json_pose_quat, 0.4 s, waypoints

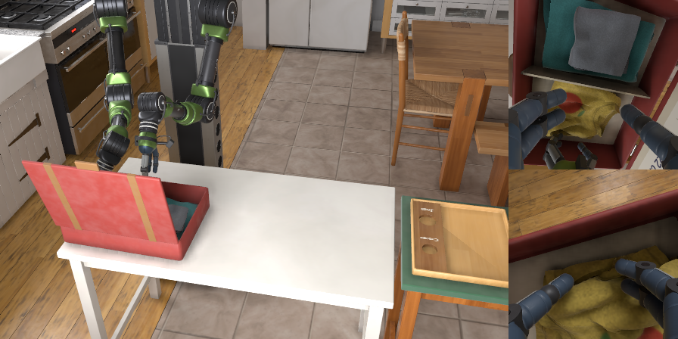R 676 -72 61, -3 -28 -96, -98 18 -2, 45, tips 0 -29 144, 12 31 146, -12 36 146. L 664 138 207, 13 -4 -99, 98 17 12, 56, tips 0 37 145, 12 -35 147, -12 -36 146. Base. Camera 2033 859 1232, -80 -21 -56, -24 97 -1
{"right": {"position": [0.676, -0.072, 0.061], "rotation": [0.102, 0.633, -0.761, 0.100], "gripper": 0.045, "thumb": [0.000, -0.029, 0.144], "index": [0.012, 0.031, 0.146], "middle": [-0.012, 0.036, 0.146]}, "left": {"position": [0.664, 0.138, 0.207], "rotation": [0.064, 0.645, 0.761, 0.027], "gripper": 0.056, "thumb": [0.000, 0.037, 0.145], "index": [0.012, -0.035, 0.147], "middle": [-0.012, -0.036, 0.146]}, "base": [0.000, 0.000, 0.000]}

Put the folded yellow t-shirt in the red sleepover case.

{"right": {"position": [0.673, -0.075, 0.092], "rotation": [0.074, 0.640, -0.760, 0.087], "gripper": 0.056, "thumb": [0.000, -0.037, 0.146], "index": [0.012, 0.035, 0.147], "middle": [-0.012, 0.036, 0.147]}}
